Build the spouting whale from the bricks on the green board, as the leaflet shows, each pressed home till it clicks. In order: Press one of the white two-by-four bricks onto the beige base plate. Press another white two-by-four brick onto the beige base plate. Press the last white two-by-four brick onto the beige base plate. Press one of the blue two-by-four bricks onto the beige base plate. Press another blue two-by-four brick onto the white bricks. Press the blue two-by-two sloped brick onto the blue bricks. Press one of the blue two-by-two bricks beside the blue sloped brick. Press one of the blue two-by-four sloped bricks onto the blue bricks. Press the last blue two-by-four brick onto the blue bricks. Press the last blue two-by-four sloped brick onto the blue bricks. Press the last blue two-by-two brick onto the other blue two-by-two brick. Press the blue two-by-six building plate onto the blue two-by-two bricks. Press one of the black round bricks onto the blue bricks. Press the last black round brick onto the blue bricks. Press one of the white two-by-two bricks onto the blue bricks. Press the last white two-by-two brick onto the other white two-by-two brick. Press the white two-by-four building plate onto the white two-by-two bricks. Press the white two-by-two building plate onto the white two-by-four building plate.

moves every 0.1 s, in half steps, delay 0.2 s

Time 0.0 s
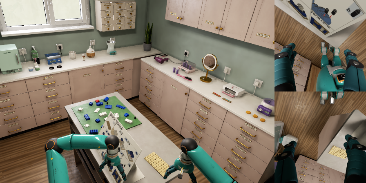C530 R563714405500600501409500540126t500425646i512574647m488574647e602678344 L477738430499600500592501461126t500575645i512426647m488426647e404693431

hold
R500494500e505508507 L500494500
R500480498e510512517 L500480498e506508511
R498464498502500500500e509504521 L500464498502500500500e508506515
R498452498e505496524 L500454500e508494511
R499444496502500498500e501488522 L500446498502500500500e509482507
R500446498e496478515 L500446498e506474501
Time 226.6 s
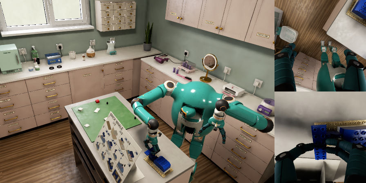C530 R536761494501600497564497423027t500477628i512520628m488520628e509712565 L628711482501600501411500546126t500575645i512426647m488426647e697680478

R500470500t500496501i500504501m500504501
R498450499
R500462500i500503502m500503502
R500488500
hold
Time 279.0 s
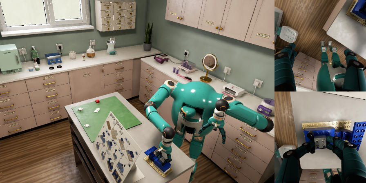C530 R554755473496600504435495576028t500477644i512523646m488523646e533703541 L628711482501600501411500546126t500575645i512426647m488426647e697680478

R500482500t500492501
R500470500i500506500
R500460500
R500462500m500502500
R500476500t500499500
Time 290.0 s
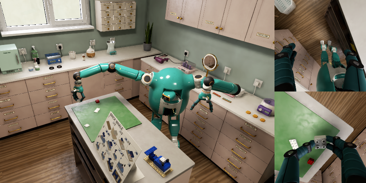C530 R381745621496600501407496537026t500479644i512522646m488522646e452674648 L633711556500600500400500502126t500575645i512426647m488426647e697680582

B541528524
B534523521
B523515514
hold
hold
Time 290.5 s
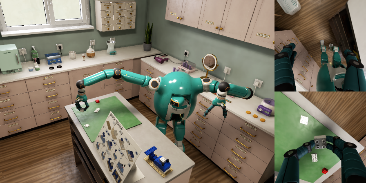C530 R397744587496600502405495530026t500479644i512522646m488522646e466675617 L653712540500600501400500495126t500575645i512426647m488426647e716680571

hold
hold
hold
hold
hold
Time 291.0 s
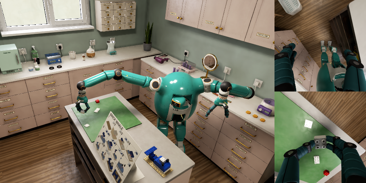C530 R399745582496600501404496529026t500479644i512522646m488522646e468674614 L656711539500600500400500493126t500575645i512426647m488426647e717680571

hold
hold
hold
R522500494500498500500
R546500489500494500500
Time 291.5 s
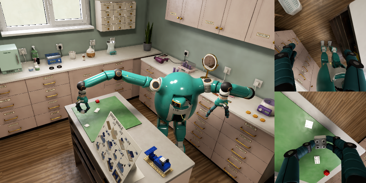C530 R400745581496600501404496529026t500479644i512522646m488522646e468675614 L656711538500600501400500493126t500575645i512426647m488426647e718680571

R573496484500488500500
R598496479500486500500
R615496474500484500500
R625498474499482498500
R630498472500480497500
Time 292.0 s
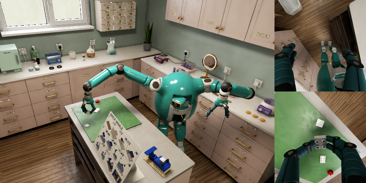C530 R414744578495600501402495521026t500479644i512522646m488522646e472664623 L656711538500600501400500493126t500575645i512426647m488426647e718680570

R630498472500482497500
R628498471500482497500
R628498471500482497500
R628498471502480499500
R627498472502482499500
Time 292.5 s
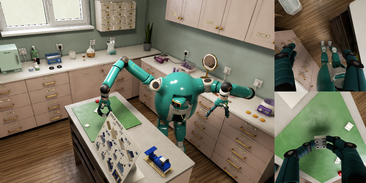C530 R448743570495600500400495505026t500479644i512522646m488522646e480652630 L657711538500600501400500493126t500575645i512426647m488426647e718680570

R626498468500482497500
R625500464500482497500
R620500452499480498500
R612498440500482500500e456560437
R597498435502484499500e446590422
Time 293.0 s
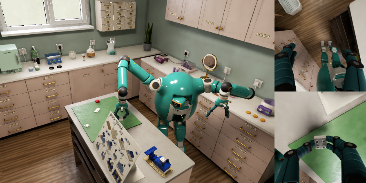C530 R483743561495600500401495487026t500479644i512522646m488522646e481651627 L657711538500600501400500493126t500575645i512426647m488426647e718680570

R581500432500484497500
R569500427499486498500e460636402
R567498418499486498500e484638384
R566498411500484500500e516620372
R568500404500482500500t500522491
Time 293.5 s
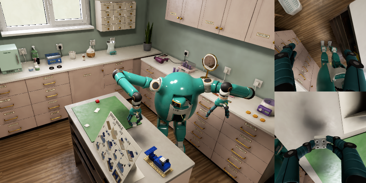C530 R506742545496600499404496473026t500479644i512522646m488522646e469677606 L657711538500600501400500493126t500575645i512426647m488426647e718680570

R573500395500482500500
R574500393500482500500e574538383
R574500390498480501500e581512395
R573500392498480501500e585494408
R573500392497480500500e592490417
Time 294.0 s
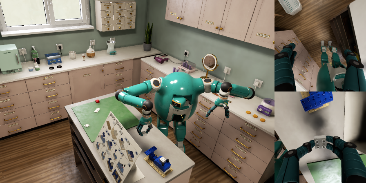C530 R526742516497600499410497458026t500479645i512522646m488522646e480700572 L656711538500600501400500493126t500575645i512426647m488426647e718680570

R572498390497482500500e600492424
R571500393497482500500e610492431
R563506405497484500500
R550504420497486500500
R535510443497490500500
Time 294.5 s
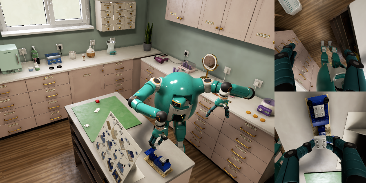C530 R545742487496600499418496442026t500479645i512522646m488522646e507698549 L657711538500600501400500493126t500575645i512426647m488426647e718680570

R523514462497492500500
R510516478
R502516490
R497512497
R499508498
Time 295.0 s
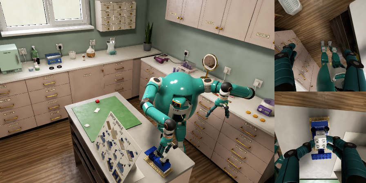C530 R555744473496600498424496435026t500479645i512522646m488522646e526697542 L657711538500600501400500493126t500575645i512426647m488426647e718680571

hold
R500502500
hold
hold
hold
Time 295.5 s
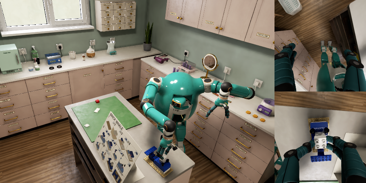C530 R554746473496600497424495435026t500479645i512522646m488522646e526698542 L657711538500600501400500493126t500575645i512426647m488426647e718680571

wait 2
R500506500
R500512500500502500500
R501514502
R501512502
R500510500
R500508500
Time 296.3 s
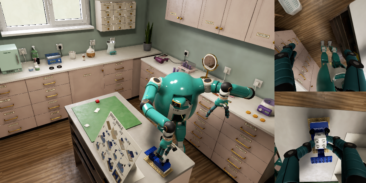C530 R555748473496600497423495436026t500479645i512522646m488522646e526699542 L657711538500600501400500493126t500575645i512426647m488426647e718680571

R500508500
R500510500
R500512500
R500516500
R498522501501500502500
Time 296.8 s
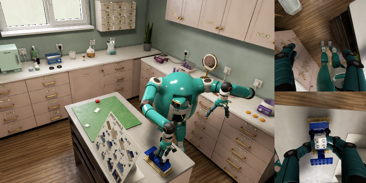C530 R554750473496600497423495436025t500479644i512522646m488522646e525700542 L657711538500600501400500493126t500575645i512426647m488426647e718680571

R498524501
hold
hold
Rt500521492m500481494
Rt500522490i500482494m500482494
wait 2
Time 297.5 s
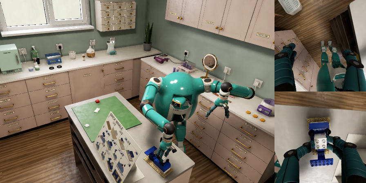C530 R554751473496600497423495436025t500480644i512522646m488522645e525701542 L657711539500600501400500493126t500575645i512426647m488426647e718680571

R498512501t500511497i500490498m500491498
R500504500500500500500t500500501i500499500m500499500
R499500498t500498500i500501500m500501500
R500498500t500497500i500502500m500502500
R500494500t500497500i500503500m500503500
R500490500i500503500m500503500
R500476500t500498500m500502500
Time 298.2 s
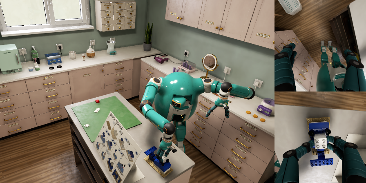C530 R554751473496600497423495436031t500476645i512524646m488524646e525701542 L657711538500600501400500493126t500575645i512426647m488426647e718680570

R500464500t500497500i500502500
R500472500t500497500m500501500
hold
R500500500t500498500i500501500
Rt500499501m500501501
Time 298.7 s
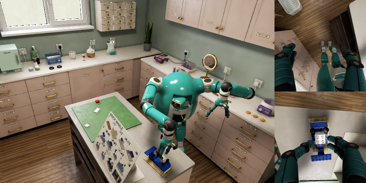C530 R554745473496600497423495436037t500473645i512527646m488527646e525698542 L657711538500600500400500493126t500575645i512426647m488426647e718680571

Rt500499501
Rt500493502i500507502m500507502
Rt500480504i500519504m500522504
Rt500463502i500537502m500532502
Rt500461499i500538499m500539499
Rt500471496i500526497m500528496
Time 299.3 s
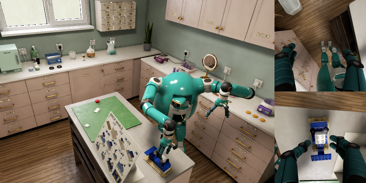C530 R555744473496600497423495436052t500465647i512534648m488534649e525698542 L657711538500600501400500493126t500575645i512426647m488426647e718680571

Rt500486496i500515496m500517496
Rt500494498i500507498
hold
Rt500499500m500501500
R498500501t500505500i500495500m500495500
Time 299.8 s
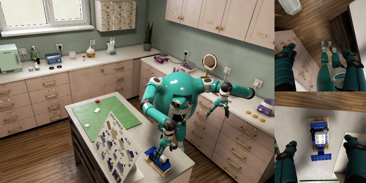C530 R555744473496600497423495436126t500425646i512573647m488573647e525698542 L657711538500600501400500493126t500575645i512426647m488426647e718680571

R488490513500494500500t500513500i500488500m500487500
R474482528500486500500i500488500
R453484549502478499500t500510500i500489500m500489500e419496528
R436492569502472499500t500507500i500489500m500489500
R425498581502468499500t500506500i500489500m500488500
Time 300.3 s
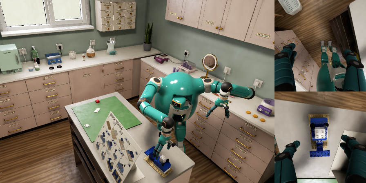C530 R552742476496600496426494432111t500435646i512564647m488563647e520698544 L657711538500600501400500493126t500575645i512426647m488426647e718680571

R420502588502464499500t500506500i500489500m500489500
R417504590503464497500t500506500i500489499m500489498
R417506590504464499500t500507500i500489495m500488493
R420508591503464500500t500508499i500488490m500488488
R420510591502464499500t500509499i500487485m500488486e422468599
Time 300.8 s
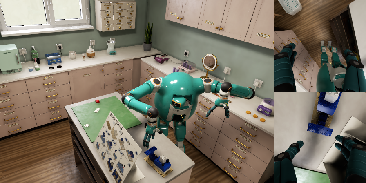C530 R530742500498600495453495412084t500445646i512547646m488546646e491698560 L657711538500600501400500493126t500575645i512426647m488426647e718680571

R418510589503464497500t500509495i500495492m500496493
R418512589504464499500t500509492i500496493m500496494
R418510589503464500500t500509489m500499498
R418510589503464500500t500508491i500498497
R418510589502464499500t500504494
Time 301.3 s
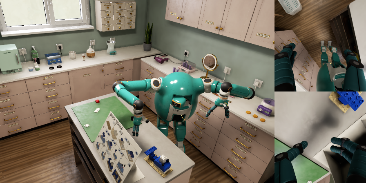C530 R508745524500600496485496401056t500459640i512533633m488532632e472689588 L656711538500600501400500493126t500575645i512426647m488426647e718680570

R420510588502464499500t500503496
R418510589502464499500t500503496
R418510589502464499500t500501501i500498499m500498499e531424584
R418510589501464502500t500499501i500500501m500500499
R419510586501464502500t500501500i500499500m500499499
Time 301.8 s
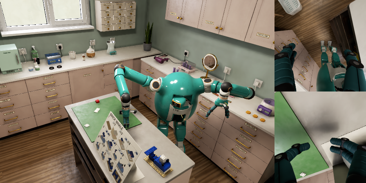C530 R486748549501600497519497402047t500467630i512531630m488531631e472665617 L657711538500600501400500493126t500575645i512426647m488426647e718680570

R418510589502462499500t500501497i500501500m500501500
R418510589502462499500
R418510589501464502500
R419510586501464502500
R417510588501462502500
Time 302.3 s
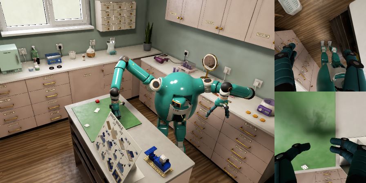C530 R467750571502600498547498412046t500467630i512531630m488531630e480653635 L657711538500600501400500493126t500575645i512426647m488426647e718680570

R418512589501462502500
R418510589501464502500
R420510588501464502500
R418510589501462502500
R420512588501462502500
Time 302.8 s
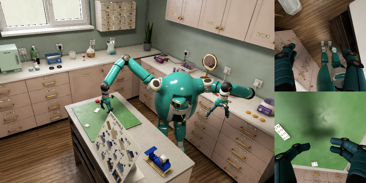C530 R445753595501600499574498432047t500467629i512531630m488531630e482654646 L657711538500600501400500493126t500575645i512426647m488426647e718680570

R422516587501464502500
R426522580500466503500
R443530560500472503500
R463536540501478502500
R482532519501486502500
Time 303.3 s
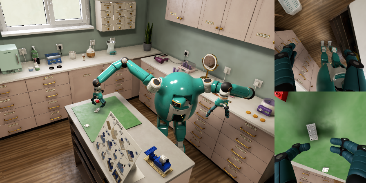C530 R424757619501600500592499460047t500467629i512531630m488531630e480663652 L657711538500600501400500493126t500575645i512426647m488426647e718680570

R492526507
R498514501
hold
hold
hold
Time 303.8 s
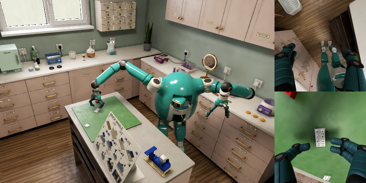C530 R419765624500600500596500470047t500467629i512531630m488531630e477668652 L657711538500600501400500493126t500575645i512426647m488426647e718680570

hold
R502532499
R503562497
R502556496500498500500
R502532499
hold
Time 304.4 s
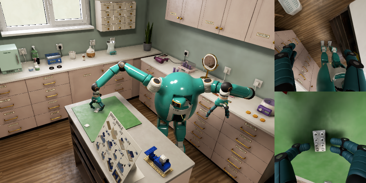C530 R419773624500600500596500471047t500467629i512532630m488531630e475671650 L657711538500600501400500493126t500575645i512426647m488426647e718680570

hold
R500502500t500500501i500500501
Rm500500501
Rt500503501i500496501m500496501
Rt500511500i500488500m500488500
R500504500i500488500m500488500
Rt500507500i500495500m500495500
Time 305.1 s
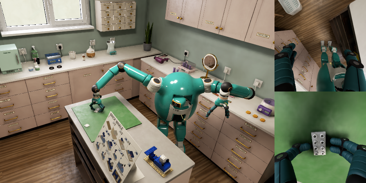C530 R419775624500600500596500471044t500468630i512530631m488530630e474673650 L657711538500600501400500493126t500575645i512426647m488426647e718680570

Rt500504498i500498499m500498499
Rt500509496i500495497m500495497
Rt500512493i500491495m500491495
Ri500491496m500491496
Rt500513494i500489496m500489496
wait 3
R499482498
R503460495500502500500
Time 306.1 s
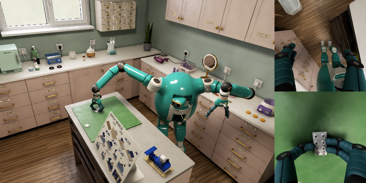C530 R419775624500600500596500471026t500478629i512521629m488521629e474673650 L657711538500600501400500493126t500575645i512426647m488426647e718680570

R522442476500504500500e517456501
R545440451500508500500e522442489
R566456427500510500500t500512493i500491496m500490496e521448484
R579474413502510499500t500511494i500491497m500491497
R583482407500510497500
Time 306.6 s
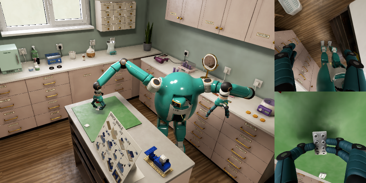C530 R424764618500600500595500468025t500478629i512521630m488521630e478664650 L656711538500600500400500493126t500575645i512426647m488426647e718680570

R585486405499510498500
R588486406500510500500
R588486406500510500500t500510494i500492496m500492496
R585486405499510498500i500492497
R586486404499510498500t500510495m500492497
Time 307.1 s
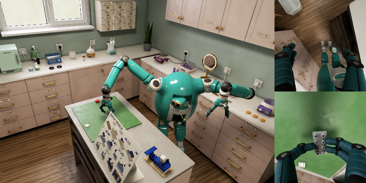C530 R448758591499600501591501459025t500478629i512521630m488521630e480656643 L657711538500600501400500493126t500575645i512426647m488426647e718680570

R585486405502510499500
R586486404500512500500t500509495i500493497
R585486405499512498500m500493497
R585484405499510498500
R583486407500510500500
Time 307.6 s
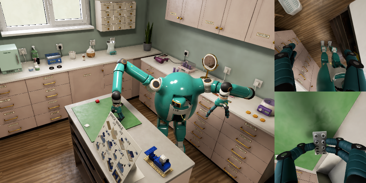C530 R471754565499600500587501450025t500478629i512521630m488521630e476658631 L657711538500600501400500493126t500575645i512426647m488426647e718680570

R585486405500510500500
R585486405500510500500
R586484404499510498500
R586486404499510498500
R586486404500510500500e521568387
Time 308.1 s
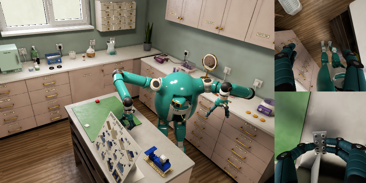C530 R492751542500600501582501443025t500478629i512521630m488521630e469673610 L656711538500600501400500493126t500575645i512426647m488426647e718680570

R586486404500510500500
R586484404498510501500e552538389
R586490407498510501500e563530395
R588486406498510501500e575524398
R586488404500510500500e585520405
